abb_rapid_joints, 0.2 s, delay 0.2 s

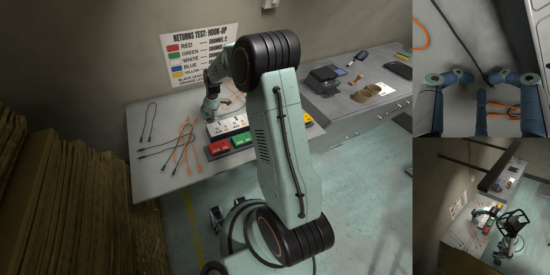R joints 1 37 88 0 47 -123, 543 -7 886, 0 0 -100, -53 85 0, 28, tips 0 -22 133, 20 11 132, -18 11 133. Torso joints 268. Base. Camera 39 188 1503, 51 -17 -85, -31 -95 0
MoveAbsJ [0.7,37.3,87.9,0.0,46.6,-122.7], vmax, fine, tool0;
g_MoveTo 28.0;
Set_thumb [0.0,-22.1,132.7];
Set_index [19.7,11.3,132.2];
Set_middle [-18.3,10.9,132.7];
Set_torso [268.3];
Set_base [0.0,0.0,0.0];

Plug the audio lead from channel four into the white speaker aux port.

MoveAbsJ [1.1,39.6,88.2,0.0,43.8,-123.1], vmax, fine, tool0;
g_MoveTo 19.9;
Set_thumb [0.0,-18.2,130.5];
Set_index [13.8,8.2,129.5];
Set_middle [-12.9,7.6,129.4];
